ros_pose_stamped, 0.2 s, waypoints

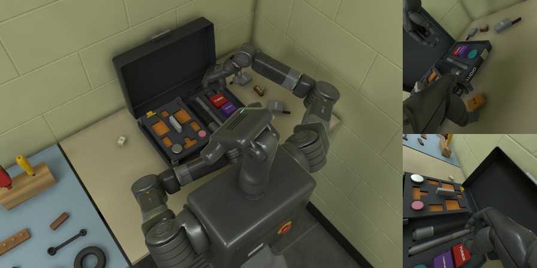R 505 -288 152, 0 0 -100, 70 71 0, 20, tips 15 29 124, 23 65 125, 6 64 125, -10 40 66, -21 39 59. L 291 -198 35, 1 0 -100, -89 45 0, 48, tips 14 -16 124, 24 -78 125, 6 -78 125, -10 -40 66, -21 -39 60. Base. Camera -258 328 1268, 46 -33 -82, -59 -81 0
right_pose: {position: {x: 0.5048, y: -0.2881, z: 0.1520}, orientation: {x: 0.381, y: 0.925, z: 0.002, w: 0.001}}
right_gripper: {position: 0.0199}
right_thumb: {thumb_x: 0.0149, thumb_y: 0.0295, thumb_z: 0.1242}
right_index: {index_x: 0.0233, index_y: 0.0646, index_z: 0.1250}
right_middle: {middle_x: 0.0062, middle_y: 0.0641, middle_z: 0.1250}
right_ring: {ring_x: -0.0098, ring_y: 0.0400, ring_z: 0.0660}
right_little: {little_x: -0.0215, little_y: 0.0390, little_z: 0.0595}
left_pose: {position: {x: 0.2907, y: -0.1976, z: 0.0350}, orientation: {x: -0.525, y: 0.851, z: 0.000, w: 0.003}}
left_gripper: {position: 0.0476}
left_thumb: {thumb_x: 0.0145, thumb_y: -0.0157, thumb_z: 0.1243}
left_index: {index_x: 0.0236, index_y: -0.0783, index_z: 0.1251}
left_middle: {middle_x: 0.0060, middle_y: -0.0785, middle_z: 0.1253}
left_ring: {ring_x: -0.0099, ring_y: -0.0401, ring_z: 0.0661}
left_little: {little_x: -0.0212, little_y: -0.0394, little_z: 0.0596}
base: {forward: 0.0000, left: 0.0000, turn_left: 0.000}

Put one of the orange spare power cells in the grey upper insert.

right_pose: {position: {x: 0.5047, y: -0.2884, z: 0.1518}, orientation: {x: 0.381, y: 0.925, z: 0.002, w: 0.001}}
right_gripper: {position: 0.0201}
right_thumb: {thumb_x: 0.0151, thumb_y: 0.0298, thumb_z: 0.1242}
right_middle: {middle_x: 0.0062, middle_y: 0.0642, middle_z: 0.1250}
right_ring: {ring_x: -0.0099, ring_y: 0.0400, ring_z: 0.0658}
right_little: {little_x: -0.0213, little_y: 0.0390, little_z: 0.0596}
left_pose: {position: {x: 0.2906, y: -0.1977, z: 0.0329}, orientation: {x: -0.524, y: 0.852, z: 0.000, w: 0.003}}
left_gripper: {position: 0.0452}
left_thumb: {thumb_x: 0.0150, thumb_y: -0.0186, thumb_z: 0.1243}
left_index: {index_x: 0.0236, index_y: -0.0758, index_z: 0.1251}
left_middle: {middle_x: 0.0060, middle_y: -0.0760, middle_z: 0.1253}
left_ring: {ring_x: -0.0099, ring_y: -0.0400, ring_z: 0.0658}
left_little: {little_x: -0.0209, little_y: -0.0394, little_z: 0.0597}
base: {forward: 0.0001, left: 0.0000, turn_left: 0.000}
